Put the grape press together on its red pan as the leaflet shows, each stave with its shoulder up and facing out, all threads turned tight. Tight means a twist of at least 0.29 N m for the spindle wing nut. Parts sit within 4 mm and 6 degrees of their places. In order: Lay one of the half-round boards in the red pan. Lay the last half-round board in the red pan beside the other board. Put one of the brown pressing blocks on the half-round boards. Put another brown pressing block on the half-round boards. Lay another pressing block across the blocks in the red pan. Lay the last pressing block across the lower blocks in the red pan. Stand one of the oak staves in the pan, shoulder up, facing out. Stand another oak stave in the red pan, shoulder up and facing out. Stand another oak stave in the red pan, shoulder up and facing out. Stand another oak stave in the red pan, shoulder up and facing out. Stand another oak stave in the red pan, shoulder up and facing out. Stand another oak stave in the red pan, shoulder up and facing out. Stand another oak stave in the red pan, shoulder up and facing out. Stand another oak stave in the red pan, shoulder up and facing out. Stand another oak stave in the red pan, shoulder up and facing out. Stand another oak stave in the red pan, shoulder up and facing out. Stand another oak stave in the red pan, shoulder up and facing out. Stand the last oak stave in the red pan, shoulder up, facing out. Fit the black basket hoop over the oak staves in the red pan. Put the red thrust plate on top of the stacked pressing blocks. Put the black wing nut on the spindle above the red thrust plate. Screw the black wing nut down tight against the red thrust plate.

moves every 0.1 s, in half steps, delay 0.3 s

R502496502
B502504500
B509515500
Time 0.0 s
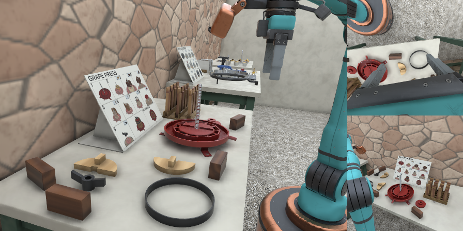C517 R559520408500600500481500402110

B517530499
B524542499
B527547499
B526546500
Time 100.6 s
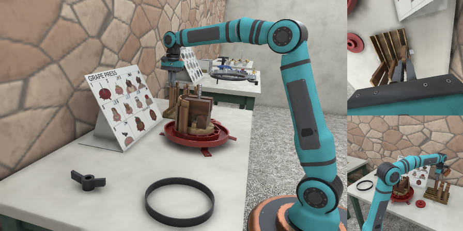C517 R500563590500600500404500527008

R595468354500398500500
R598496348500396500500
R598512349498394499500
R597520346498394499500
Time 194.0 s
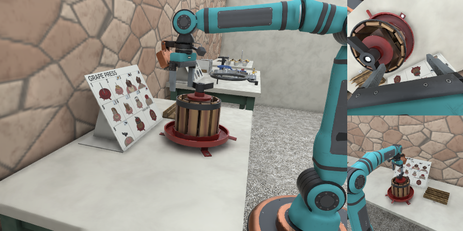C517 R510548493500600500443500418110

R508496504
R504496502
hold
hold
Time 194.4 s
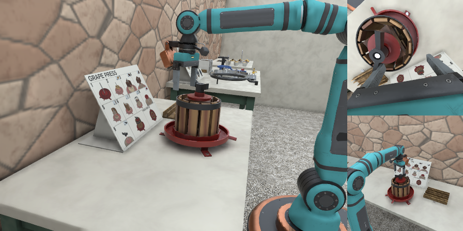C517 R513548497500600500444499417109

hold
R507496503
R509496506
R513496508
R514498510
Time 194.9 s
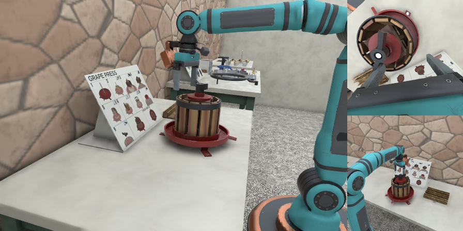C517 R513548498500600500444500417109

R516498509
R517498508
R517498508
R518496505
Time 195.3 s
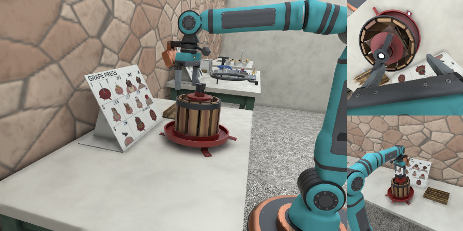C517 R515548499500600500444500417109

R518496505
R518496502
R518496502
R518496502
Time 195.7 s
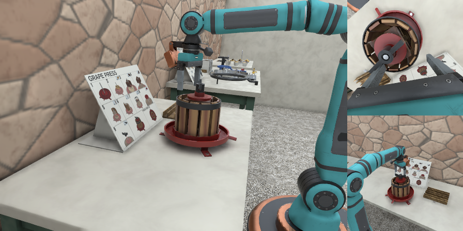C517 R517548500500600500444500417109

R521496503
R523498502
R501496502
R499496503
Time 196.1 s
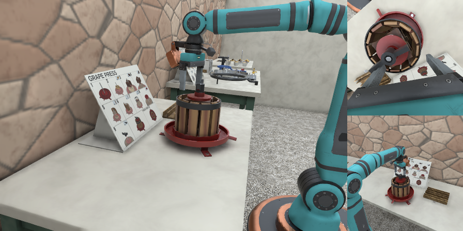C517 R519548500499600500444499417108

hold
hold
R501498502
hold
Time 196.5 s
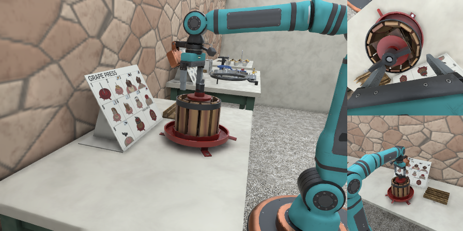C517 R519548500499600500445499417109

R505498504
R512498504
R518498502502502499500
hold
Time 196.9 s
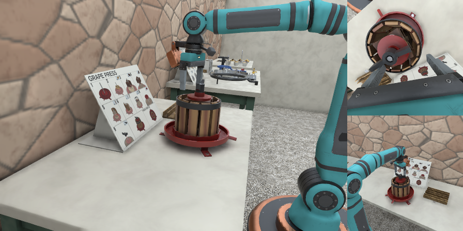C517 R519548500500600500444500417109

hold
hold
hold
hold
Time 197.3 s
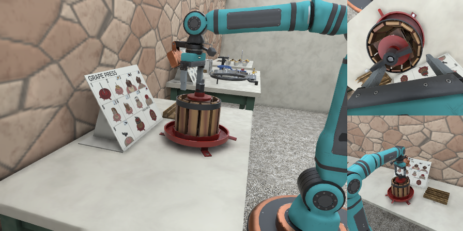C517 R519548500500600500445500417108

R501474502
R491446504
R489402502
R489370498
R489360491
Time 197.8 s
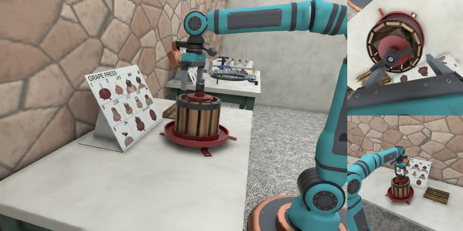C517 R519548500499600500445500416108

R491362487
R493382483
R496408483499500498500
R498442487
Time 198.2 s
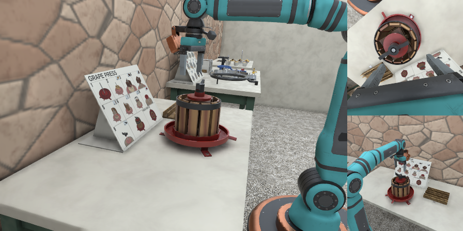C517 R518532500500600501443500418110

hold
hold
hold
hold
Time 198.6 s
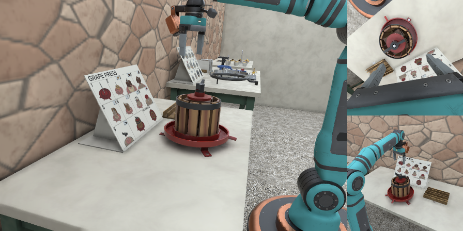C517 R517516498500600500443501418110

hold
hold
hold
hold
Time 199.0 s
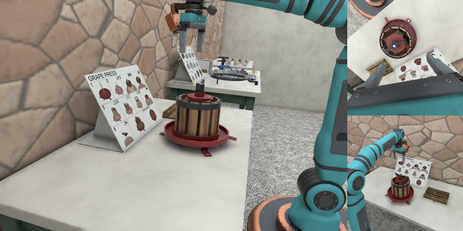C517 R517515498501600500443501418110

hold
hold
hold
hold
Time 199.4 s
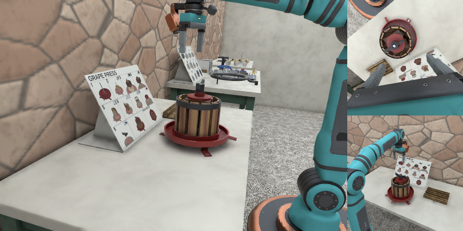C517 R517515498501600500443501418110

hold
hold
hold
hold
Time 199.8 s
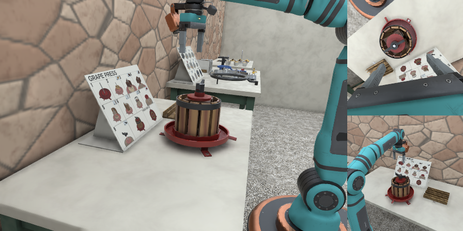C517 R517515498501600500443501418110

done
